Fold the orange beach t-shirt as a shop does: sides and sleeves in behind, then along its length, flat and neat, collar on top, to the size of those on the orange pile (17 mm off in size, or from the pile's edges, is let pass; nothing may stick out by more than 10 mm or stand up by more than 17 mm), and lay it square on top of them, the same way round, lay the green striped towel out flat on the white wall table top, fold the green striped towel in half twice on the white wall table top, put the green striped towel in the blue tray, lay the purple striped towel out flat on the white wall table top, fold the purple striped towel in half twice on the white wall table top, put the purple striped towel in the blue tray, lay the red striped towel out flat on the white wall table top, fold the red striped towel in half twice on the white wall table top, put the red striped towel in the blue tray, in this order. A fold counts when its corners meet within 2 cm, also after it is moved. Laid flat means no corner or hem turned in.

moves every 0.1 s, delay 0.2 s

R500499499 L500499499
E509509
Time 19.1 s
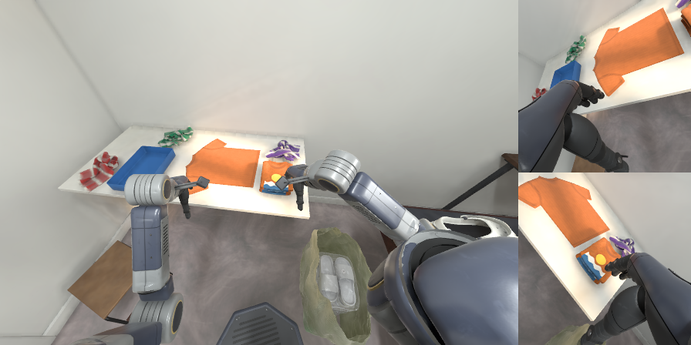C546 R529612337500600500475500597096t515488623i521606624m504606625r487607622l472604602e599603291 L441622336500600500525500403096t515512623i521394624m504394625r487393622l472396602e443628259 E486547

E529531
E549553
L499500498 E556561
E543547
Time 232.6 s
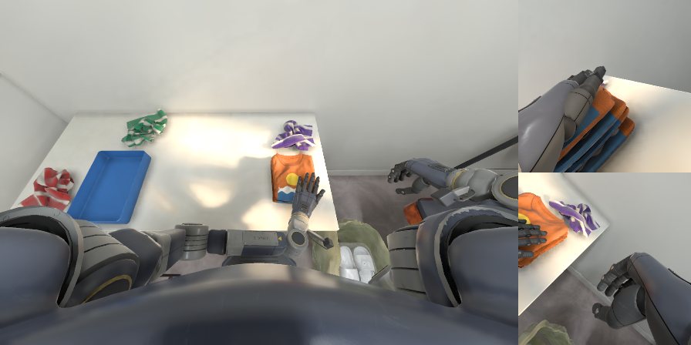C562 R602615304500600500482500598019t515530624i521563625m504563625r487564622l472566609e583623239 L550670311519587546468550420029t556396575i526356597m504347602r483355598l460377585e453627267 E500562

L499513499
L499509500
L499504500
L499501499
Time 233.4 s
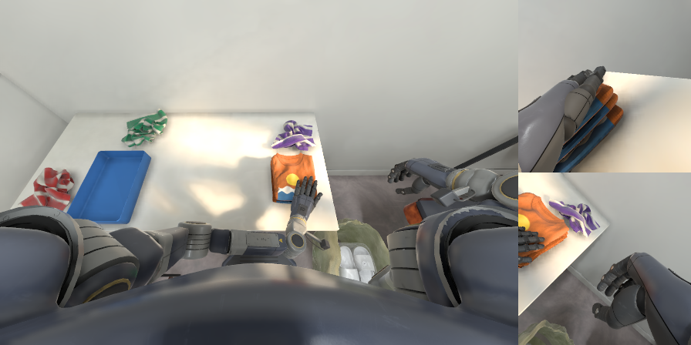C562 R602615304500600500482500598019t515530624i521563625m504563625r487564622l472566609e583623239 L550677311519587547468550420030t556396575i526356597m504346601r483355597l460377585e455627268 E500562

L499496499
L499492499m500501501
L499488500
L499486500
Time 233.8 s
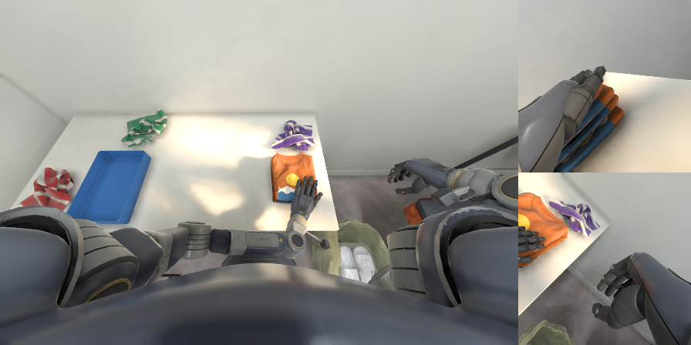C562 R602615304500600500482500598019t515530624i521563625m504563625r487564622l472566609e583623239 L550676311519587546468550420030t556396575i526356597m504346602r483355597l460377585e455627267 E500562

L499486499m500500499
L498488499
L497492499
L494496499
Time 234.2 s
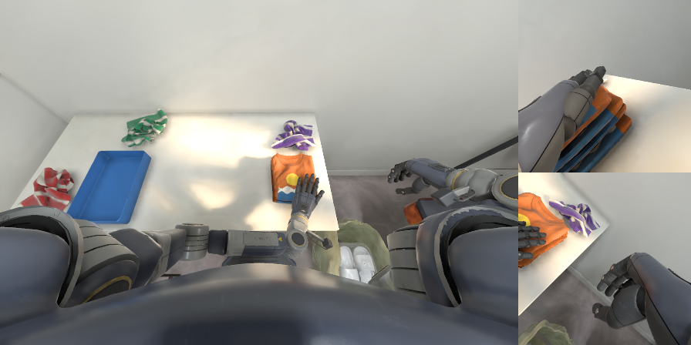C562 R602615304500600500482500598019t515530624i521563625m504563625r487564622l472566609e583623239 L550671311518587546468550419029t556396575i526356597m504347602r483355597l460377585e453627266 E500562

L489498499500498500500
L485499499500497500500
L481499499500497500500
L478499498500497500500
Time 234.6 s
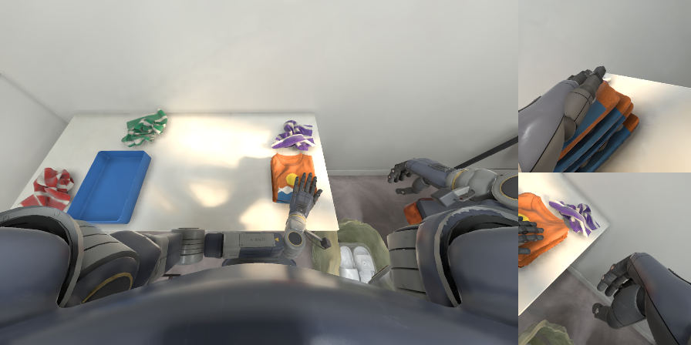C562 R602615304500600500482500598019t515530624i521563625m504563625r487564622l472566609e583623239 L546669311518587546469550419029t556396575i526356597m504347602r483355597l460377585e451628264 E500562

L477499498501496499500
L477499499501496500500
L477499499500496500500
L478500499500496500500
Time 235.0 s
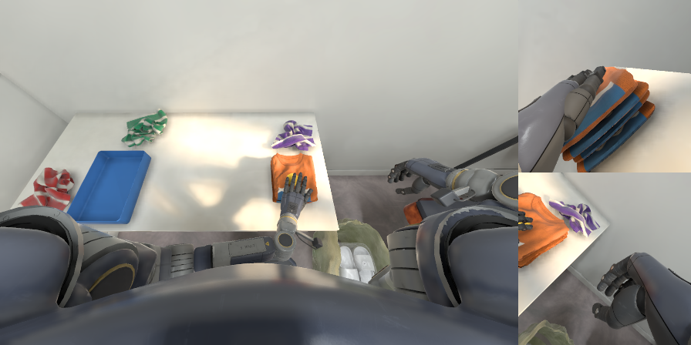C562 R602615304500600500482500598019t515530624i521563625m504563625r487564622l472566609e583623239 L537669311516587548474550418029t556396575i526356597m504347602r483355597l460377585e445629252 E500562

L482500499500497500500
L485499499500497500500
L489500499
L494501499
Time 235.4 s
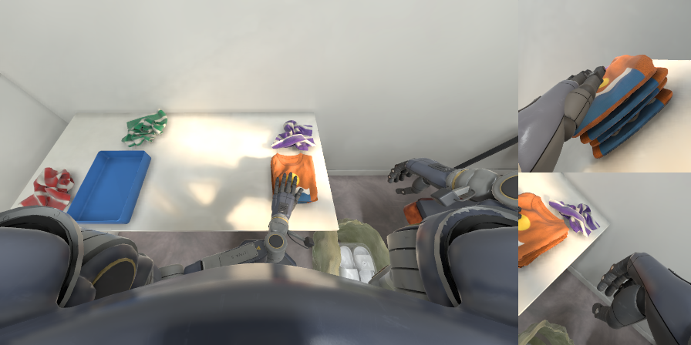C562 R602615304500600500482500598019t515530624i521563625m504563625r487564622l472566609e583623239 L529669311513587548478550416029t556396575i526356597m504347602r483355597l460377585e442629239 E500562

L497505500
L498511500
L499514499
L499515499
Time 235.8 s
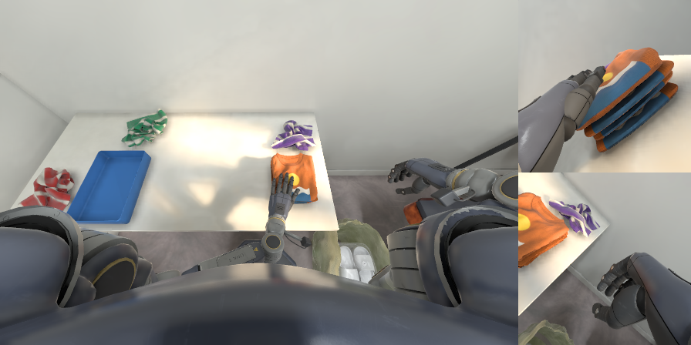C562 R602615304500600500482500598019t515530624i521563625m504563625r487564622l472566609e583623239 L527670311512587548479550416029t556396575i526356597m504347602r483355597l460377585e441628235 E500562

L500513499
L500509499
L499504499
hold
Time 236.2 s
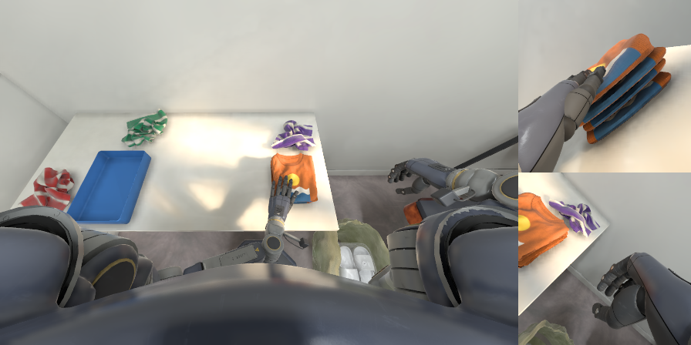C562 R602615304500600500482500598019t515530624i521563625m504563625r487564622l472566609e583623239 L527676311512587548479550416029t556396575i526356597m504347602r483355597l460377585e442629237 E500562

hold
L499496499
L499491499
L499487500e501498493
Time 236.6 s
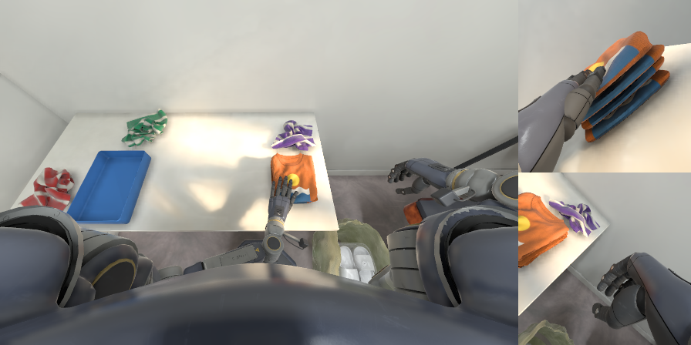C562 R602615304500600500482500598019t515530624i521563625m504563625r487564622l472566609e583623239 L527677311512587548479550416030t556396575i526356597m504347602r483355597l460377585e442629238 E500562

L499483500e501498492
L499482499e500499493
L498483499e500499494
L496484500e499498492
